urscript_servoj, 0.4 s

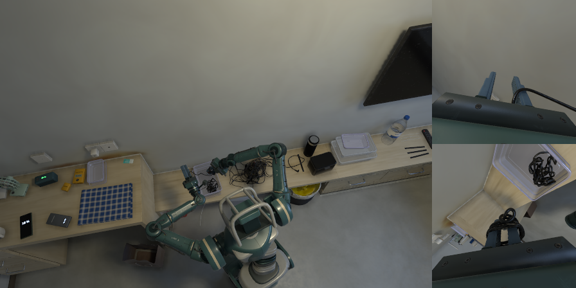R joints 125 29 -139 106 136 -12 94, 516 -37 290, 35 62 -70, -70 -33 -64, 14. L joints 99 41 -106 127 -26 -87 36, 527 109 501, 91 -8 40, 34 -39 -86, 36. Torso joints 152. Base. Camera -240 236 1998, 46 -21 -86, -52 -85 -7
servoj([2.1880, 0.4991, -2.4256, 1.8491, 2.3661, -0.2014, 1.6465]) # right
rq_move(222) # right
servoj([1.7273, 0.7104, -1.8469, 2.2217, -0.4463, -1.5113, 0.6210]) # left
rq_move(172) # left
set_torso([0.152])
set_base([0.000, 0.000, 0.0000])

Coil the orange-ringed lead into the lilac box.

servoj([1.9222, 0.7114, -2.0237, 1.9589, 2.4252, -0.6880, 1.3416]) # right
rq_move(254) # right
servoj([1.7536, 0.8004, -1.8753, 2.2229, -0.5204, -1.2642, 0.7612]) # left
set_base([0.000, 0.000, -0.0003])
